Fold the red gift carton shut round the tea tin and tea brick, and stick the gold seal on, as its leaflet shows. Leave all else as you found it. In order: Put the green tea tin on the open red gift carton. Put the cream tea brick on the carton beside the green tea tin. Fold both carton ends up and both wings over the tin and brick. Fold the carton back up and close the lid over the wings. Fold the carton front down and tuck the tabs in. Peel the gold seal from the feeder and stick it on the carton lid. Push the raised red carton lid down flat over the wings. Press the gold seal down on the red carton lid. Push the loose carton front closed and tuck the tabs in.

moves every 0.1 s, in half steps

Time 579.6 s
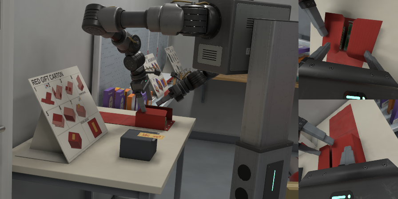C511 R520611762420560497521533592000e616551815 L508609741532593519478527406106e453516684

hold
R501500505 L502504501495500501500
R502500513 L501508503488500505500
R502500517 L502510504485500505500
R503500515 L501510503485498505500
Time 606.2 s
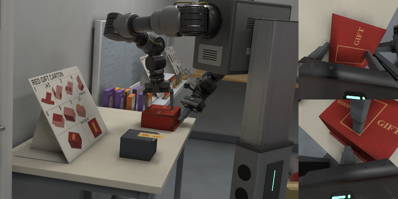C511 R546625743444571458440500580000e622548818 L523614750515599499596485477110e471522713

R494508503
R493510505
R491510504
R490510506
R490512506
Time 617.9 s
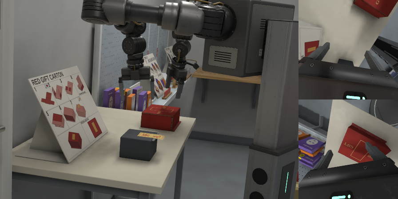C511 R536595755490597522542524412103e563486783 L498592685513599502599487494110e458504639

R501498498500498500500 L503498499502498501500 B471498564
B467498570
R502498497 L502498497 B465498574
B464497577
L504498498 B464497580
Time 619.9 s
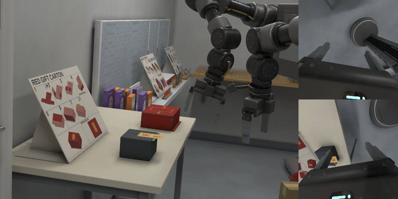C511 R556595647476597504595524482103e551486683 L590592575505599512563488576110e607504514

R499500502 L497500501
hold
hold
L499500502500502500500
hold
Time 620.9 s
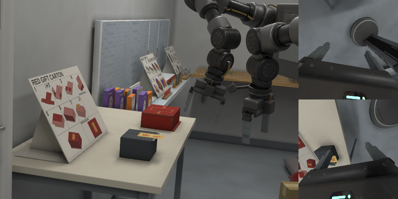C511 R556595647476597504596524483103e550486682 L590592575505599512564487576110e608504514

R482502492 B500500500
R460504482
R432508470
R411510462
R399510456
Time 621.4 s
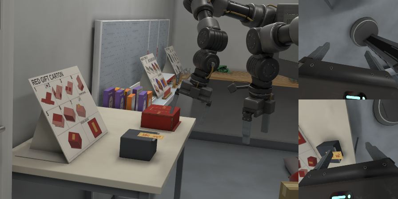C511 R540597640477597505596524483103e549489683 L590592575505599512564488576110e608504514

R395510454499502502500e497542485
R397510455
R406510459
R427506467e509536468
R453504478e505532484
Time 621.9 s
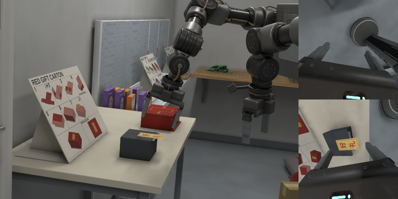C511 R516599629477597505595524482103e551499676 L590592575505599512564487576110e608504514

R475502488e502520492
R486500496e502510492
hold
hold
R501500498500500500500
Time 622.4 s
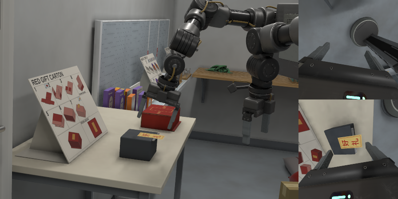C511 R514599628476597505595524482103e551502675 L590592575505599512564487576110e607504514

hold
R500500500
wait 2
R498520503500502500500
R495542504500504500500
R493550505500504500500e500546496
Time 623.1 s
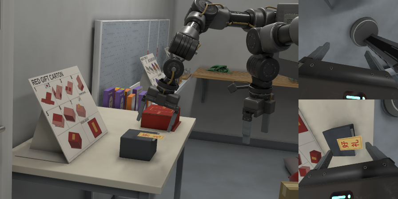C511 R513604629476597505595524480103e551506674 L590592575505599512564488576110e607504514

R493546505500504500500e502548501
R494540503e502542497
R494530503e503528495
R489514503e502516497
R485498505
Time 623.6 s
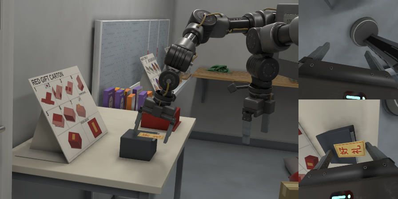C511 R511613630477597505595524479103e552515673 L590592575505599512564487576110e608504514

R484486504
R486480504
R486478504
R485478503500500500492
R484478504
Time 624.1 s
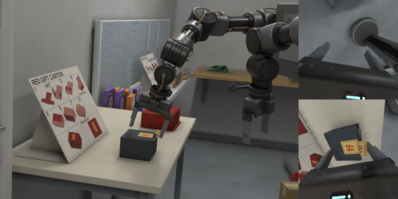C511 R507608631477597505595524479103e551512673 L590592575505599512564487576110e607504514

R486478504500500500475
R496486502
R508496498500500500475
R518502497
R522504494500500500473
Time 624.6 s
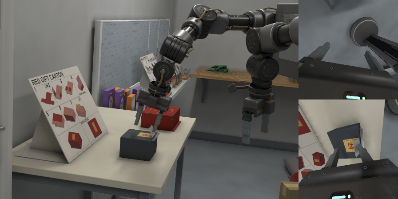C511 R507605631477597505595524479058e551510674 L590592575505599512564487576110e608504514

R524506495
R524506495500500500473
R523504497
R524504495500500500478
R521504496
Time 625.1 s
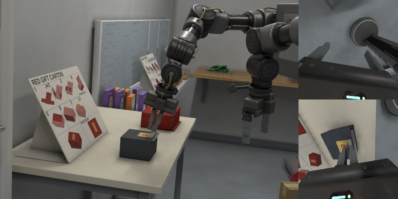C511 R513607629476597505595524478002e551510675 L590592575505599512564487576110e607504514

R518504497
hold
hold
R500506500
hold
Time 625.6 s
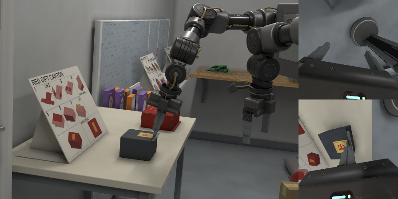C511 R516606629476597505595525479000e551509675 L590592575505599512564488576110e607504514

hold
hold
R492496502
R485486503
R482478503
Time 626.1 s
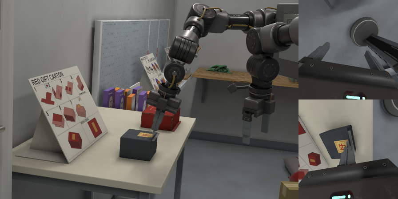C511 R514605629476597506595524479000e551509675 L590592575505599512564487576110e608504514

R485474503
R485468503
R485466503
R485464503
R486462504
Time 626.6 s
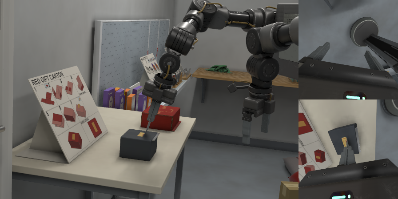C511 R510598630476597506595524479000e550504676 L590592575505599512564487576110e607504514

R487452511
R491450527
R499466562501500505500
R504482597502500508500
R508492615500500507500
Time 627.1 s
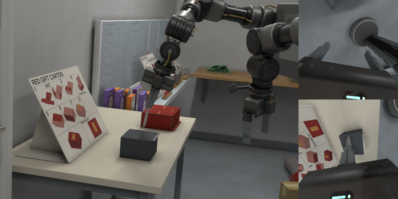C511 R509588642473596506594528479000e546494689 L590592575505599512564487576110e608504514

R508492618501502505500
R509494616501502505500
R511496613503500506500e495480601
R510500614502500508500e501482598
R509500616502502508500
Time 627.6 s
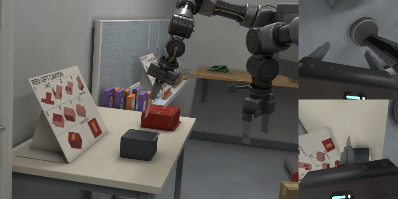C511 R511586673466594507591535479000e544489718 L590592575505599512564487576110e608504514

R509500616503502506500
R508500618503500506500
R510502619501500505500e522514614
R510502614500502507500e529526618
R509504613502502508500
